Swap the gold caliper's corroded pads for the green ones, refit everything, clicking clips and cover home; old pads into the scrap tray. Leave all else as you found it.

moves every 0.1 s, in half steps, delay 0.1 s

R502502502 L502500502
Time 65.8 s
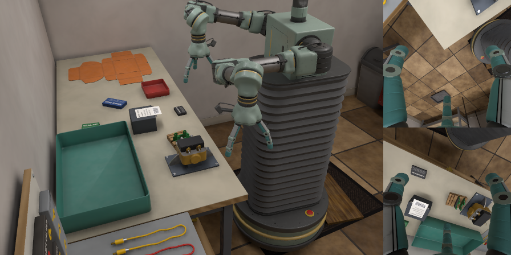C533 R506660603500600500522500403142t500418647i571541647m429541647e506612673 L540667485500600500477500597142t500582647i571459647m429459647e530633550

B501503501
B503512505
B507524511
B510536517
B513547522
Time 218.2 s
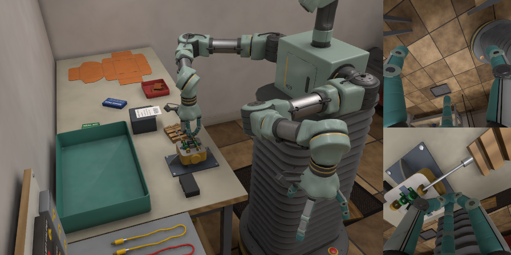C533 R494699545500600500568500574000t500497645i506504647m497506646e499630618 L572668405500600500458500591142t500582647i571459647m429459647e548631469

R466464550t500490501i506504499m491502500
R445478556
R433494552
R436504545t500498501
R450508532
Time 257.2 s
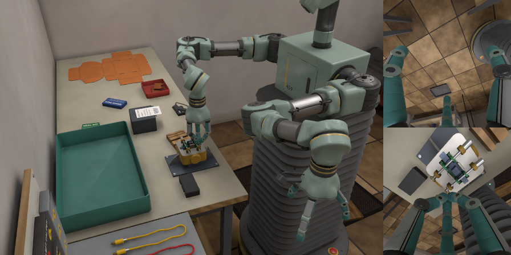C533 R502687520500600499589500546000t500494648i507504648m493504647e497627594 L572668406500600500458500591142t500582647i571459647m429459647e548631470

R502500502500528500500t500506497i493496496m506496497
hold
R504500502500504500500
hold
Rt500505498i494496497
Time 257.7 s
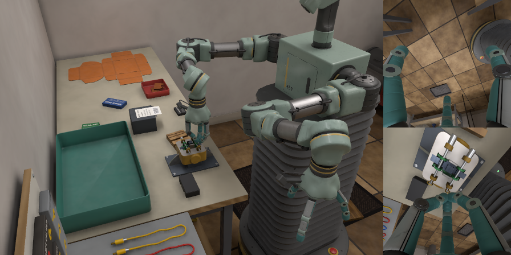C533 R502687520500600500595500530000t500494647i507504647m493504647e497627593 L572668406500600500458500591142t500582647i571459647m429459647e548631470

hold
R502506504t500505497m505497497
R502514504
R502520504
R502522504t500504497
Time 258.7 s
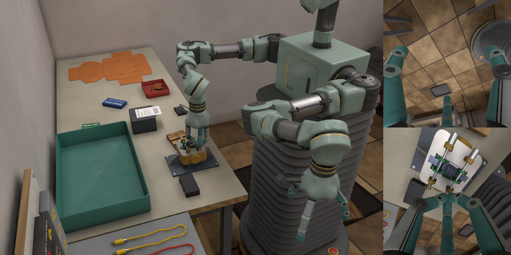C533 R502692520500600500595500530000t500494646i505504646m494504647e497630593 L572668406500600500458500591142t500582647i571459647m429459647e548631470

R504514504t500508497i493495496m507496496
R502516504
R502518504m507495496
R502518504
R504518504i493494496
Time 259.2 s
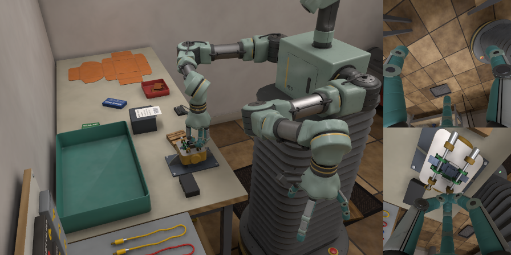C533 R502693520499600500595501530000t500495647i505504646m494504646e497631593 L572668406500600500458500591142t500582647i571459647m429459647e548631470

R504512504t500508497i492493496
R502504504
R502492504
R502480504
R504472504
R504470504t500507496i493494495
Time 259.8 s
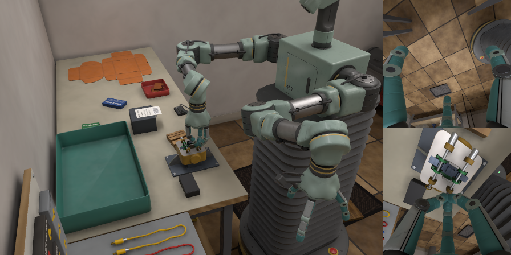C533 R502691520500600500595500530000t500495648i505505647m494505647e497629593 L572668405500600500458500591142t500582647i571459647m429459647e548631470

R503476504
Rt500508495i491493494m508494495
Rt500510494i489492492m511492493
Rt500511494i487491492m512492492
Rt500512494i486491491m514492492
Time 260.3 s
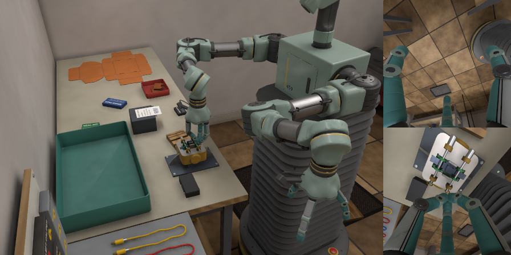C533 R502688520500600500595500530000t500494647i505504647m494504647e497627593 L572668406500600500458500591142t500582647i571459647m429459647e548631470

Rt500510495i489492493m511493493
R500500502t500505497i495496497m505497497
R486498498t500504497m504497497
R471498492i495497497
R459500489
R455500489i495497497
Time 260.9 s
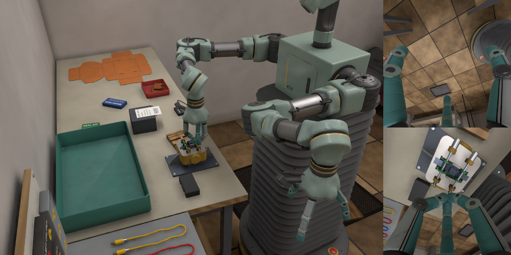C533 R498687519500600500595500530000t500493647i506504647m493504647e497627592 L572668406500600500458500591142t500582647i571459647m429459647e548631470

R461500491
R470500494
R484500498
hold
hold
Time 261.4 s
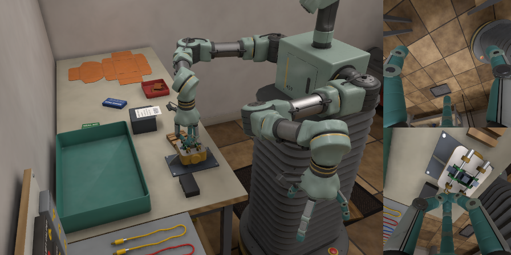C533 R492687517500600500595500530000t500493647i506505647m493504647e498626591 L572668406500600500458500591142t500582647i571459647m429459647e548631470

hold
R502510502500500498500
R502518502
R500522502t500504498
R500520502
R502518502
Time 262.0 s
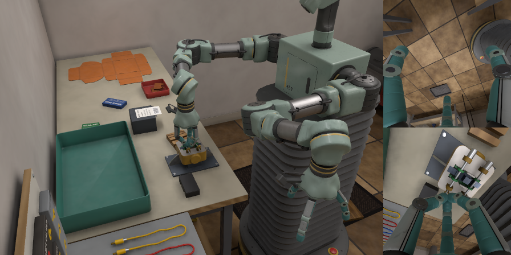C533 R492690516501600500595499530000t500493647i506504647m493504647e498628590 L572668406500600500458500591142t500582647i571459647m429459647e548631470

R504518502i496498497
R504516504
R504514504
R503512506t500508496i493496496m506495496
R503514506t500508497m506496497
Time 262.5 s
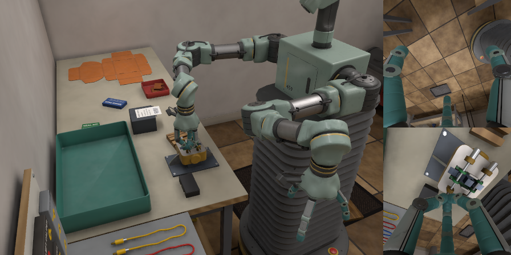C533 R492693516500600500595500530000t500494646i504504646m494503646e498629590 L572668406500600500458500591142t500582647i571459647m429459647e548631470

R503516506i494495497
R503518506m507496497
hold
R505516507m507496496
R504508504t500508496i493494496m508496496
R504498504
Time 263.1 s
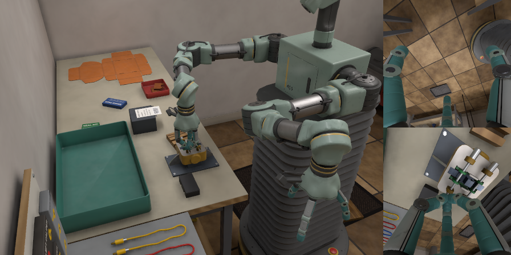C533 R492693516500600500595500530000t500495647i504504646m494503646e498630590 L572668406500600500458500591142t500582647i571459647m429459647e548631470

R504486504
R504474504m507495496
R504470504
R504470504t500508496m508494495
Rt500509495i491493494m510493494
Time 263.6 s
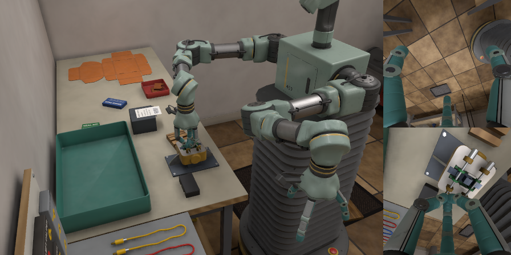C533 R492689516501600500595499530000t500494647i504504647m494504647e498627590 L572668406500600500458500591142t500582647i571459647m429459647e548631470

R502490504t500510494i490492493m511493493
Rt500511494i488492492m512492492
Rt500512494i487492492m514492492
Rt500513493i486491491m515492491
Rt500507496i494495496m507496496
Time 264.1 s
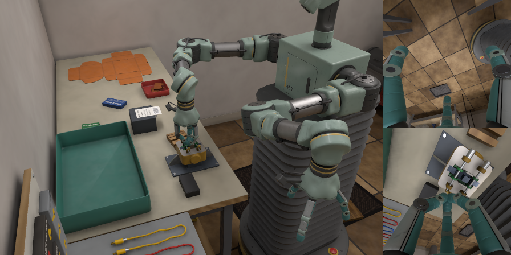C533 R492687517501600500595499530000t500494647i505504647m493504647e498626590 L572668406500600500458500591142t500582647i571459647m429459647e548631470

R502500496498490500500t500502497i498498497m503498497
R504500482498468500500t500486500i512506500m489506500
R505500460498440500500t500474500i527515501m474514500
R507500442500412500500t500466500i531518501m470517500
R507500428500394502500t500475499
R505500420500382502500
